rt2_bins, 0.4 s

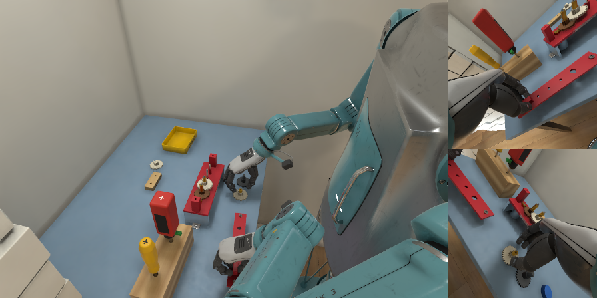R 366 -136 44, 0 0 -100, 92 39 0, 32, tips 15 23 124, 24 70 125, 7 71 126. L 313 130 63, 0 0 -100, -98 -22 0, 7, tips 16 -36 124, 25 -58 125, 6 -59 124. Base. Camera 251 419 657, 23 -74 -63, -96 -29 0

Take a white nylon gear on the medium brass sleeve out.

0 134 130 194 128 128 128 170 128 128 128 128 128 128 128 128 128 128 128 128 128 128 128 255 128 128 128 128 128 128 128 128 128 128 128 128
